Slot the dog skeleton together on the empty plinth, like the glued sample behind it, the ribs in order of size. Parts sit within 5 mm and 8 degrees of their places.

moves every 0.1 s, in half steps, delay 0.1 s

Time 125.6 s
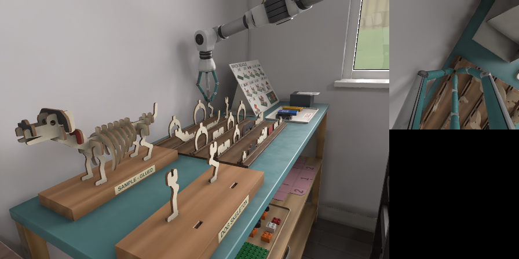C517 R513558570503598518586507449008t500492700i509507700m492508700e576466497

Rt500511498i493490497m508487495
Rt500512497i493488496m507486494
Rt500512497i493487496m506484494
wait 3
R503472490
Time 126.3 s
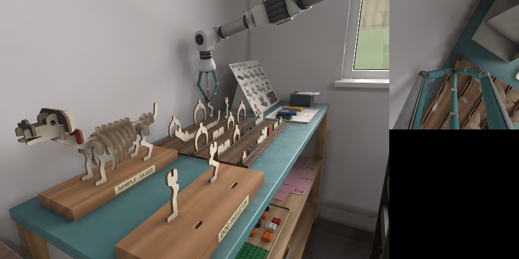C517 R513558570504598518586506449004t500490703i507504700m493504699e576466497

R503452480
R504442452i501501500m500501500
R508446418i502502500m500503501
R508458388501500502500i504501500m500503501
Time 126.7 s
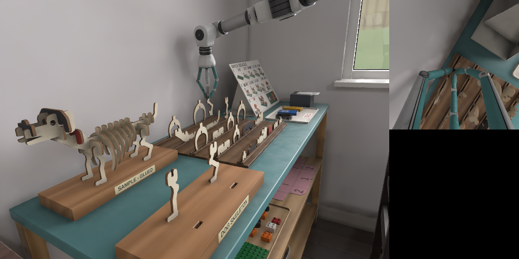C517 R513553567503598518585507449005t500492703i507507700m493506700e580462499

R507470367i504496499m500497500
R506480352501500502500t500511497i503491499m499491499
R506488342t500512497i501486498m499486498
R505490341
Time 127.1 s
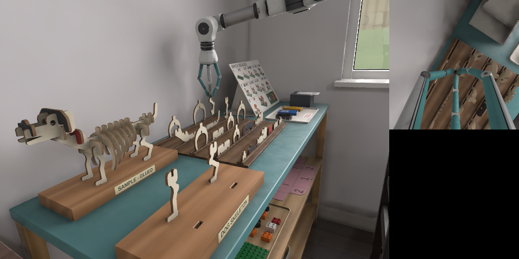C517 R513548547503598520585508449007t500494702i510508699m493509700e594457505

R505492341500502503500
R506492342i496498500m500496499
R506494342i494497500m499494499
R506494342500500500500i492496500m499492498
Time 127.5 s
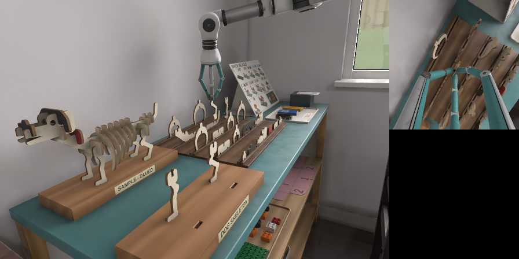C517 R514548522501598520585510448006t500494703i509508700m492508700e601456506

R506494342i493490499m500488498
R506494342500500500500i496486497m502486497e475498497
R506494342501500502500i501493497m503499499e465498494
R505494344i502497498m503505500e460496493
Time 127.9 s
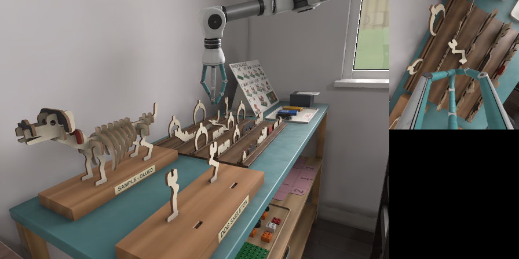C517 R515547498501598521585510448000t500499702i505506701m490497699e599456506

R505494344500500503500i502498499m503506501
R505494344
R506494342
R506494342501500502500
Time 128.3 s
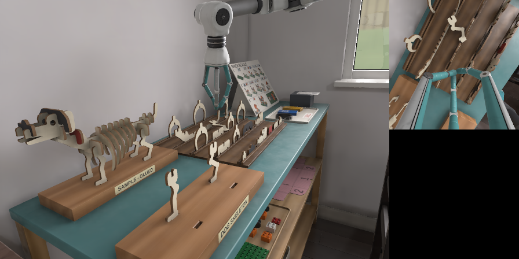C517 R516547473499598522585512448003t500503701i508508700m490503700e591456504

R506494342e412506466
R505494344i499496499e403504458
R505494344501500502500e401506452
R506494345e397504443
